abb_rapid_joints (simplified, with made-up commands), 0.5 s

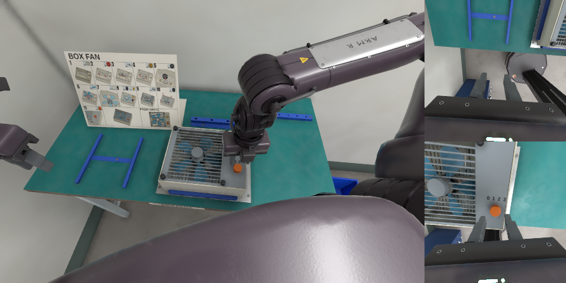R joints 114 51 -116 138 -74 4 9, 321 -176 171, 0 0 -100, -25 -97 0, 37. L joints 148 58 -134 122 -83 27 -60, 398 283 298, 0 0 -100, -42 -91 -1, 33. Torso joints 756. Base. Camera 121 -22 653, 51 -17 -85, -32 -95 0
T_ROB_R: MoveAbsJ [113.9,51.0,-116.1,138.5,-74.2,4.2,9.0], v10, fine, tool0;
T_ROB_R: g_MoveTo 36.9;
T_ROB_L: MoveAbsJ [148.4,58.1,-133.8,122.1,-83.2,27.2,-60.5], v10, fine, tool0;
T_ROB_L: g_MoveTo 33.3;
Set_torso [756.5];
Set_base [0.0,0.0,0.0];

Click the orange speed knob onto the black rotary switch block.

T_ROB_R: MoveAbsJ [125.2,51.1,-116.5,140.2,-74.6,15.0,10.5], v100, fine, tool0;
T_ROB_R: g_MoveTo 76.8;
T_ROB_L: MoveAbsJ [148.3,58.1,-133.8,122.0,-83.1,27.2,-60.5], v10, fine, tool0;
Set_base [-0.1,0.2,0.0];
